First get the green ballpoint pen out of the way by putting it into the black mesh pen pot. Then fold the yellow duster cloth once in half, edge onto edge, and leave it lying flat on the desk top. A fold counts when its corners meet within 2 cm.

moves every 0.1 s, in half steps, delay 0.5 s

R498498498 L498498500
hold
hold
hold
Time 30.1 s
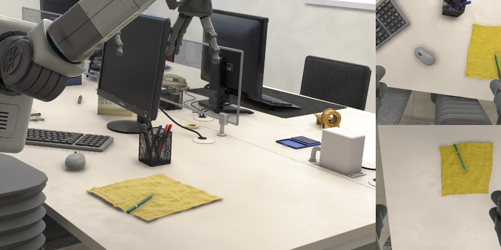C514 R504553620500600500432500574126t500425646i512574647m488574647e489501526 L441563703500600500568500427126t500575645i512426647m488426647e349519720

R496496500
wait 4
L498498496t500499500i500501500m500501500
L503504488500498500500t500494500i500506500m500506500
L508512479500496500500t500488500i500512500m500512500
L513522471500496500500t500488500i500512500m500512500
L518528466500494498500t500490500i500511500m500511500
L523534456500492498500t500493500i500511500m500511500
L525538450500492500500t500495500i500511500m500511500
L530542447500490500500t500495500i500511500m500511500
L532544447500490500500t500494500i500511498m500511498e547502489
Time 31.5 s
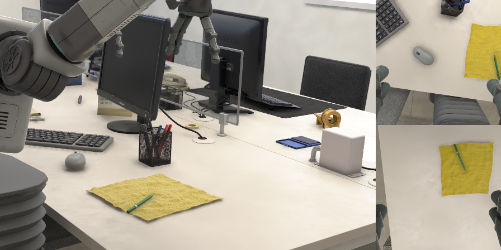C514 R504553620500600500432500574126t500425646i512574647m488574647e489501526 L442564701500600500569500428120t500569646i512432647m488432647e350519719

L530544447500490500500t500493499i500511493m500511493
L528544445500490498500t500492499i500512488m500512488
L528546445500490498500t500491498i500512486m500512486
L530546445500490500500t500491495i500511490m500511490
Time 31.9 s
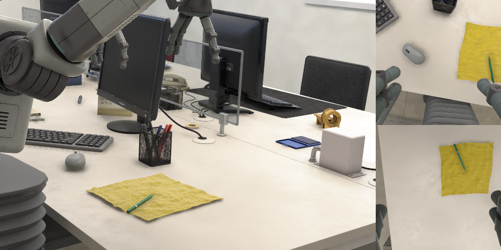C514 R504553620500600500432500574126t500425646i512574647m488574647e489501526 L447572692500600500573500431094t500558646i512446647m488446647e357520719

L530546445500490500500t500491492i500511495m500511495
L530544445500490498500t500490488i500510498m500510498e553510478
L530546445498490498500t500488488i500511499m500511499e553510474
L530546445498490498500t500490492i500505500m500505500e553514474
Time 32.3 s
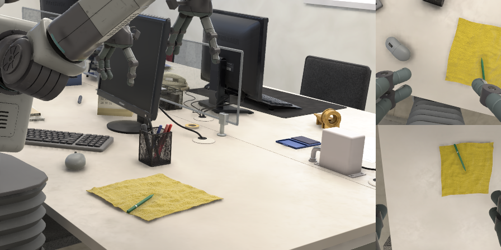C514 R505553619500600500432500574126t500425646i512574647m488574647e489500526 L454582681500600500578500437072t500550645i512461641m488461641e367520716

L530544447500490500500t500492496i500505500m500505500e553520472
L530546447500490500500t500494499i500504500m500504500
R498496500 L530546449500490498500t500495500i500503500m500503500
L526554448500490498500t500493501
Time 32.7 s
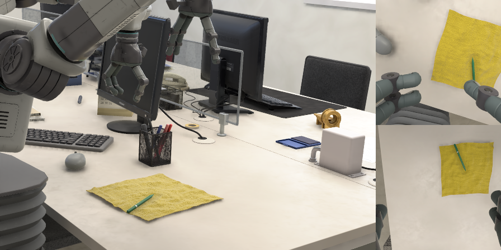C514 R505553619500600500432500574126t500425646i512574647m488574647e489500526 L461593669500600501582501443046t500538637i512475631m488475631e378522712

L525556452500490498500t500494500
L523558458500490500500t500495500
L520558464500490500500t500500499i500501499m500501499
L516562465500492498500t500498499i500503499m500503499
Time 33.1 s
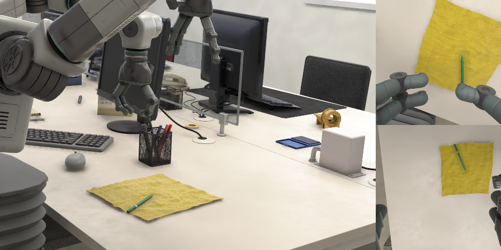C514 R505553619500600500432500574126t500425646i512574647m488574647e489500526 L468603657500600500586500449028t500527629i512482631m488482631e390526705

L513562471498494498500t500499500i500501500m500501500
L510560479t500497499i500502499m500502499
L507554487t500498501i500499501m500499501
L503552488
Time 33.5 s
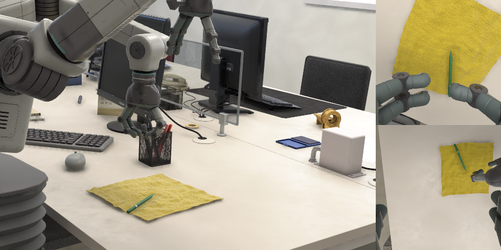C514 R505553619500600500432500574126t500425646i512574647m488574647e489500526 L475616647500600500590501456020t500520630i512483631m488483631e400532698

L503544490t500500501e516522484
L501540494i500499500m500499500e513524487
L500534498e509522491
L498530498e507524495
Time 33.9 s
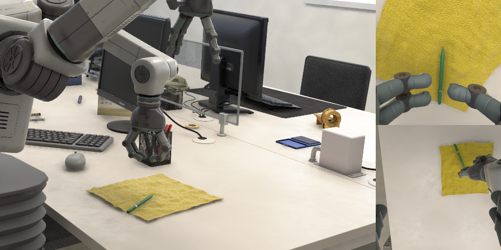C514 R505553619500600500432500574126t500425646i512574647m488574647e489500526 L478630641500600500592500460017t500519629i512485630m488485630e407540693

L498520498
L496516500
hold
L498500500
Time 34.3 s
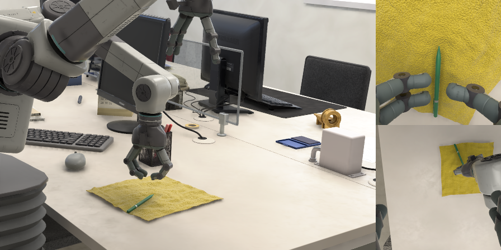C514 R505553619500600500432500574126t500425646i512574647m488574647e489501526 L480640638500600500592500460016t500518630i512484631m488484631e410545690

hold
hold
hold
hold
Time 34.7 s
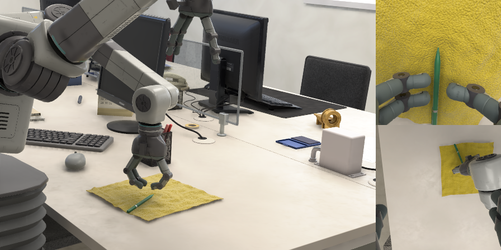C514 R505553619500600500432500574126t500425646i512574647m488574647e489501526 L480646638500600500592500460017t500518630i512484631m488484631e411548690

L496494502
hold
L496494500
L496496500
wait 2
L498500502
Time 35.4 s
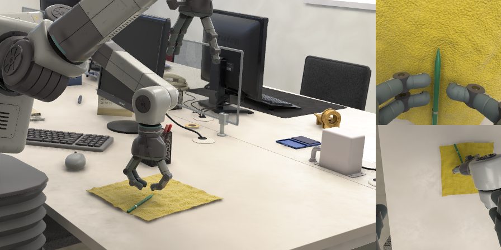C514 R505553619500600500432500574126t500425646i512574647m488574647e489501526 L479646638500600500592500460017t500518630i512484631m488484631e411548690

L500502502
L500506504
L500506504
L500506504502500500500
L498506502
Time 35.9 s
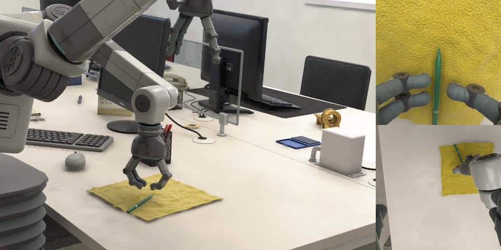C514 R505553619500600500432500574126t500425646i512574647m488574647e489501526 L479646638500600500592500460017t500518630i512484631m488484631e411548690

L498508502
L498508502
L498508500
L498506500
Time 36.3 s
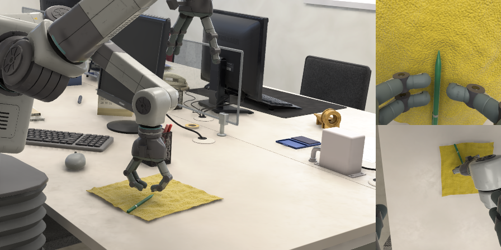C514 R505553619500600500432500574126t500425646i512574647m488574647e489501526 L480648639500600500592500460017t500518630i512484631m488484631e411549690

L498506500
L498506500
L498508500
L498508500
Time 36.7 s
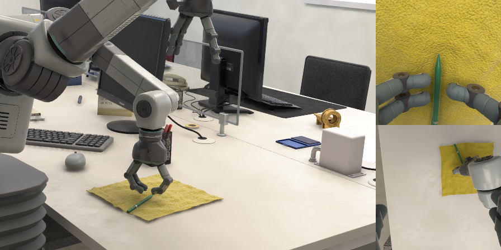C514 R505553619500600500432500574126t500425646i512574647m488574647e489501526 L480650640500600501592501460017t500518630i512484631m488484631e411550689

L496508500
L496506500
L498506502
L498508502
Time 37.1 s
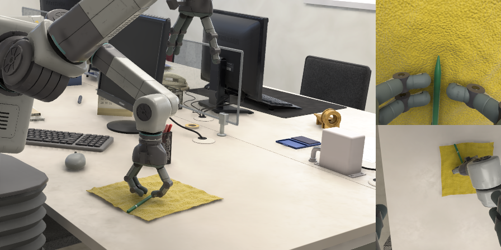C514 R505553619500600500432500574126t500425646i512574647m488574647e489501526 L480652639500600501592500460017t500518630i512484631m488484631e412552689

L498508500
L498496500
hold
hold
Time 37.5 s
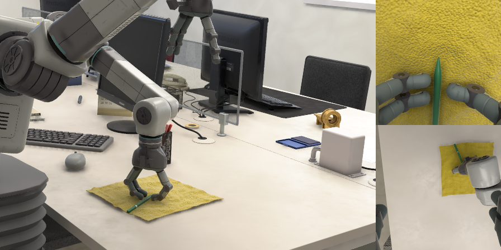C514 R505553619500600500432500574126t500425646i512574647m488574647e489501526 L480654639500600501592500460017t500518630i512484631m488484631e412553689

hold
hold
hold
Lt500497500i500503500m500503500
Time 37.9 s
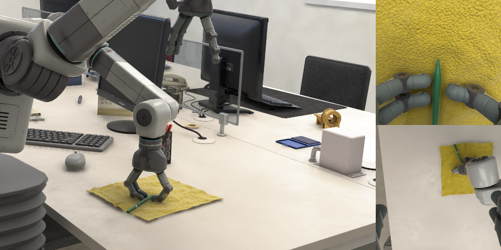C514 R505553619500600500432500574126t500425646i512574647m488574647e489501526 L480655639500600501592500460016t500517629i512484630m488484630e412554688

Lt500495500i500505500m500505500
hold
Lt500496500i500505500m500505500
Lt500497500i500505500m500505500
Lt500497500i500505500m500505500
Lt500501500i500501500m500501500
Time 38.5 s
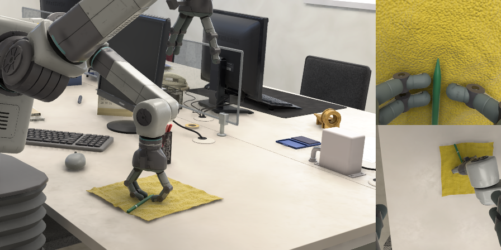C514 R505553619500600500432500574126t500425646i512574647m488574647e489501526 L480655639500600501592500460016t500517629i512484630m488484630e412554688

Lt500498498i500502499m500502499
Lt500496497i500503498m500503498
Lt500496498
hold
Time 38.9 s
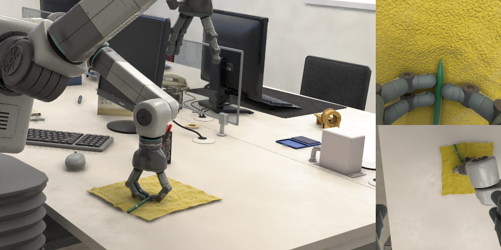C514 R505553619500600500432500574126t500425646i512574647m488574647e489501526 L480655639500600501592500460005t500512630i512490631m488489631e412554688

hold
L496484500
L496466502
L498446504
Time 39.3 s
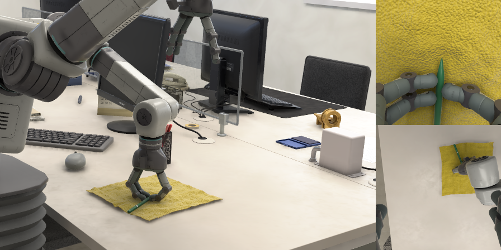C514 R505553619500600500432500574126t500425646i512574647m488574647e489501526 L480655639500600501592500460004t500512629i512491631m488491631e412554688

L497432506500504500500
L496418518504506496500
L495408532511506495500
L492412551519508492500
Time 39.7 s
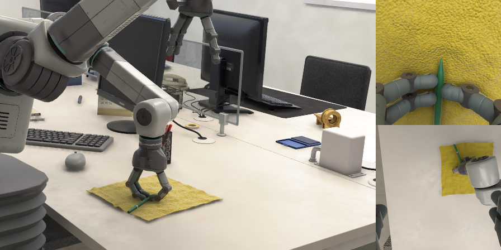C514 R505553619500600500432500574126t500425646i512574647m488574647e489501526 L480654639500600501592500460004t500512629i512491630m488491631e412553689

L493422568523508488500
L491434580528510485500
L491442587532510483500e465434510
L490448589536510482500e463434506
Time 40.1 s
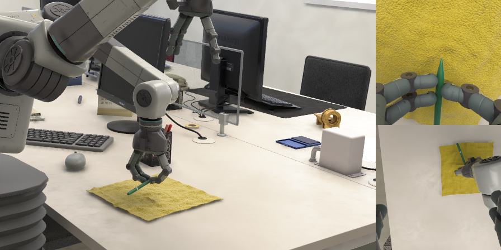C514 R505553619500600500432500574126t500425646i512574647m488574647e489501526 L480640641501600502591500458004t500512629i512491630m488491631e409545692

L490450589536510480500e466442502
L490450589537512476500e460440502
L490450591537512476500e462446498
L490448591539512474500e462454500
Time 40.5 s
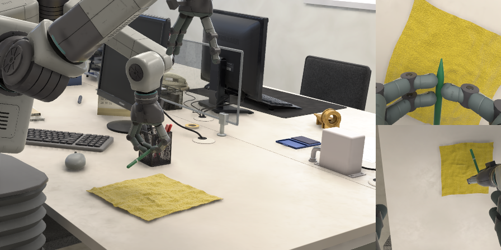C514 R505553619500600500432500574126t500425646i512574647m488574647e489501526 L479624655510598518588499453004t500512629i512491630m488491631e402530696

L488450591539512472500e462458500
L488452589535510474500e464464500
L490452589535510474500e462484516
L494454592533510473500e460506534
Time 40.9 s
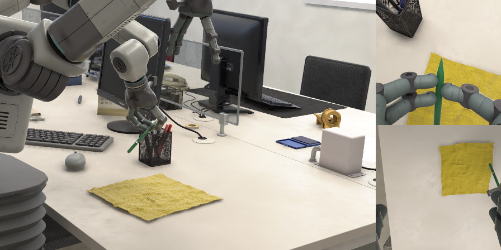C514 R505553619500600500432500574126t500425646i512574647m488574647e489501526 L478613675527587541584499445004t500512629i512491630m488491631e393516697

L498456592531510473500
L502462591529508475500
L509470581524508479500
L516480572518506482500
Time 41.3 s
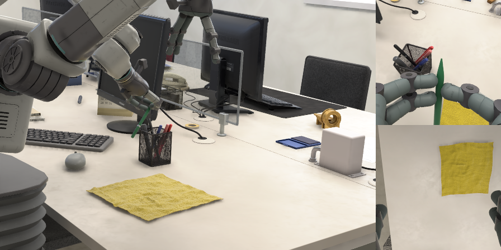C514 R505553619500600500432500574126t500425646i512574647m488574647e489501526 L477602696547566559578499438004t500512629i512491630m488491631e384506697

L521488565516504486500
L522494553511504489500e513524509
L522500543509504491500e517522506
L519500530507502493500
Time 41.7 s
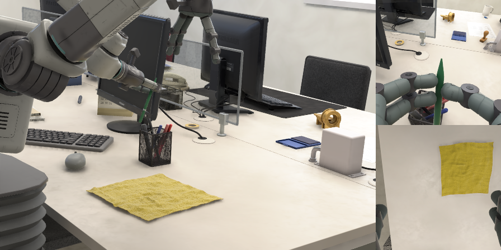C514 R505553620500600500432500574126t500425646i512574647m488574647e489501526 L477593716562540567574500432004t500512629i512491630m488491631e375506703

L514502520
L507502509502500498500
L502498502
hold
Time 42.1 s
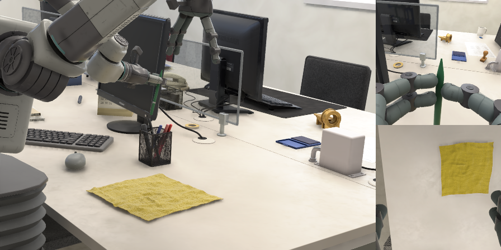C514 R505553619500600500432500574126t500425646i512574647m488574647e489501526 L482590730568525568571500429004t500512629i512491630m488491631e375510706

hold
L496514500
L498532500
L498548498
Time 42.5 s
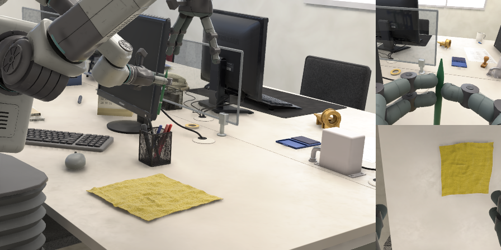C514 R505553619500600500432500574126t500425646i512574647m488574647e489501526 L486591735570521568570500429004t500512629i512491630m488491631e377513707

L498554498
L494556497e524538505
L490554497e528536503
L488554495e531530495
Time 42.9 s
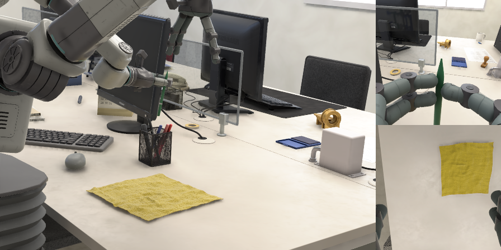C514 R505553619500600500432500574126t500425646i512574647m488574647e489501526 L486593735570521568570500429004t500512629i512491630m488491631e378514707

L490552495e540524482
L492542497e541514476
L492534495e537510476
L492526497e528508481
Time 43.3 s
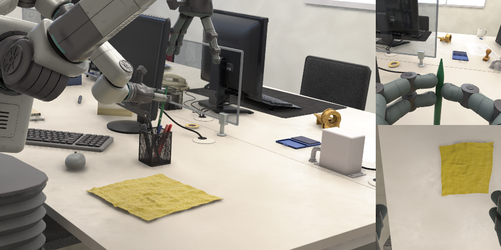C514 R505553619500600500432500574126t500425646i512574647m488574647e489501526 L486605735570521568570500429004t500512629i512491630m488491631e382521709

L494516499e519510488
Le508508497
hold
hold
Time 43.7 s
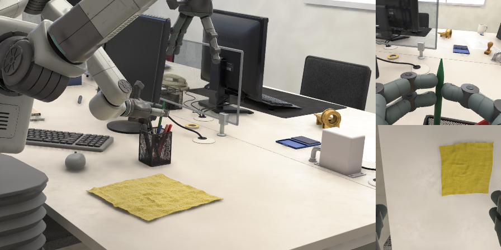C514 R505553619500600500432500574126t500425646i512574647m488574647e489501526 L484616734570521568570500428004t500512629i512491630m488491631e389525706

hold
Lt500498499i500502499m500502499
Lt500499500i500501500m500501500
Lt500501500i500499500m500499500
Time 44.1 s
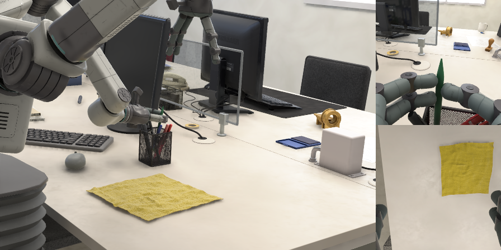C514 R505553619500600500432500574126t500425646i512574647m488574647e489501526 L484620734570521568570500429004t500512629i512491630m488491631e393527703

Lt500501500
Lt500502500i500498500m500498500
Lt500503500i500497500m500497500
Lt500506500i500493500m500493500
Lt500506500i500492500m500492500
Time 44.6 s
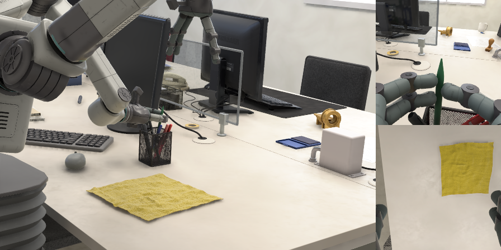C514 R505553619500600500432500574126t500425646i512574647m488574647e489501526 L484620734570521568570500429004t500512630i512491631m488491631e393527703

hold
hold
hold
hold
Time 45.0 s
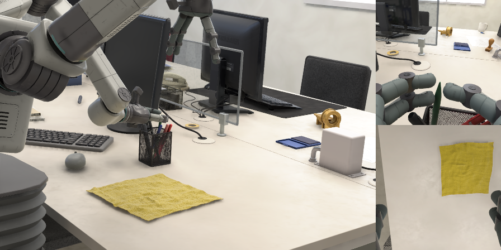C514 R505553619500600500432500574126t500425646i512574647m488574647e489501526 L484620734570521568570500429009t500515630i512488631m488488631e393527703

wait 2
L496496500
L496482500
L496466498
L492450495e472478513
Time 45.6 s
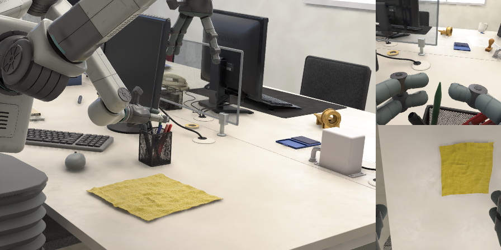C514 R505553619500600500432500574126t500425646i512574647m488574647e489501526 L484620734570521568570500429022t500520630i512481631m488481631e393527703

L491440493e460474518
L487442491e469472509
L485450488e478468498
L487456489
L489466491
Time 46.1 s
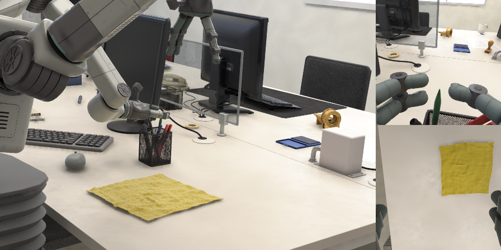C514 R505553619500600500432500574126t500425646i512574647m488574647e489501526 L484616733570521568570500429022t500520630i512481631m488481631e392524703

L491482493
hold
hold
hold
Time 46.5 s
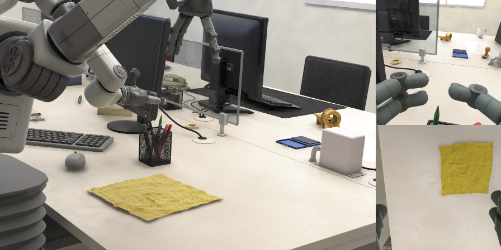C514 R505553619500600500432500574126t500425646i512574647m488574647e489501526 L481604731570521568570500429022t500520630i512481631m488481631e385517705

hold
Lt500506506i500494506m500494506
Lt500522515i500477515m500477515
Lt500538517i500457516m500458516
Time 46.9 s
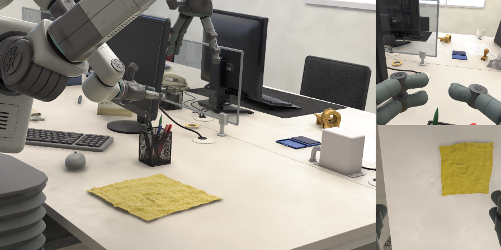C514 R505553619500600500432500574126t500425646i512574647m488574647e489501526 L480601730570521568570500429022t500520630i512481631m488481631e382514704

Lt500546510i500453509m500453509
Lt500532503
Lt500520498i500483498m500483498
hold
hold
